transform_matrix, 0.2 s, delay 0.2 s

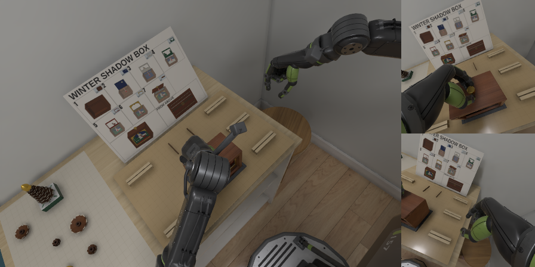R 478 -249 200, -1 33 -94, 100 1 0, 16, tips 15 25 124, 15 69 125, 6 43 74, -10 40 66, -21 40 59. L 487 13 146, 0 -31 -95, -100 -4 1, 18, tips 15 -25 124, 25 -59 125, 6 -57 125, -10 -43 56, -22 -42 51. Base. Camera 229 161 728, 48 -26 -84, -66 -74 -15
right matrix: -0.012 1.000 -0.007 0.478 0.944 0.013 0.330 -0.249 0.330 -0.002 -0.944 0.200; gripper: 0.016; thumb: 0.015 0.025 0.124; index: 0.015 0.069 0.125; middle: 0.006 0.043 0.074; ring: -0.010 0.040 0.066; little: -0.021 0.040 0.059
left matrix: 0.042 -0.999 0.003 0.487 -0.949 -0.041 -0.311 0.013 0.311 0.010 -0.950 0.146; gripper: 0.018; thumb: 0.015 -0.025 0.124; index: 0.025 -0.059 0.125; middle: 0.006 -0.057 0.125; ring: -0.010 -0.043 0.056; little: -0.022 -0.042 0.051
base: 0.000 0.000 0.000

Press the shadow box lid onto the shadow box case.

right matrix: -0.011 1.000 -0.008 0.478 0.944 0.013 0.330 -0.250 0.331 -0.003 -0.944 0.201; thumb: 0.015 0.025 0.125
left matrix: 0.037 -0.999 0.003 0.484 -0.950 -0.036 -0.311 0.028 0.311 0.009 -0.950 0.186; gripper: 0.052; thumb: 0.015 -0.013 0.124; index: 0.024 -0.080 0.125; middle: 0.006 -0.080 0.125; ring: -0.010 -0.041 0.063; little: -0.022 -0.039 0.057
